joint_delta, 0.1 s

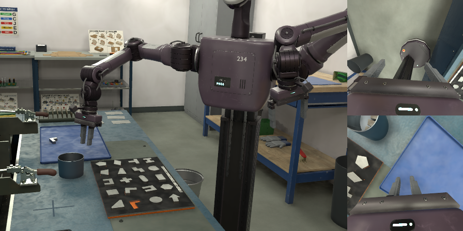R joints 87 116 -105 107 -64 -4 -92, 264 -568 66, 15 -2 -99, -16 -99 0, 25. L joints 164 46 -142 141 -73 49 -154, 267 234 281, -25 8 -96, 64 -73 -23, 110. Torso joints 685. Base. Camera 1620 347 621, -90 -35 -26, -37 93 4

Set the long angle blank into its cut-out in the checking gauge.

R500529496429521530462500 L499500500500500499500500 B500500500
